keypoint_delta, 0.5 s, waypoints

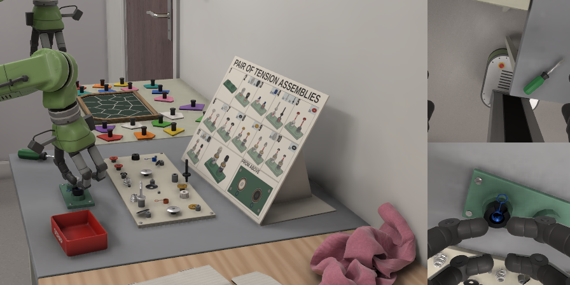R -256 549 1333, 18 97 16, -66 0 75, 15, tips 18 -16 131, 18 15 131, -18 13 130, -18 -13 130. L -401 386 1689, -1 100 0, 48 0 -88, 126, tips 18 74 147, 18 -74 147, -18 -74 147, -18 74 147. Base. Camera 587, 1 32 95, 100 -2 0

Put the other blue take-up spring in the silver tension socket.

R500494500497500503503500496t500501500i500499500m500501500r500499500 B500500500
